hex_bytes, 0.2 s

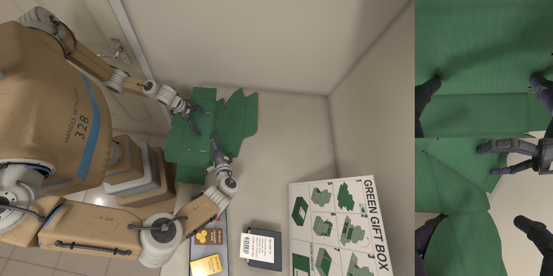R 16 734 315, -10 40 91, -45 -84 32, 73, tips 0 -46 146, 0 44 147. L -64 813 453, 55 83 -8, 13 1 99, 107, tips 0 63 146, 0 -60 147. Base. Camera 1670, -4 91 41, 100 4 0

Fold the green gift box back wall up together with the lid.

87985E7F37C78226428868008008008008008007FD7FD8028008008002F98007EE802800800800800800800
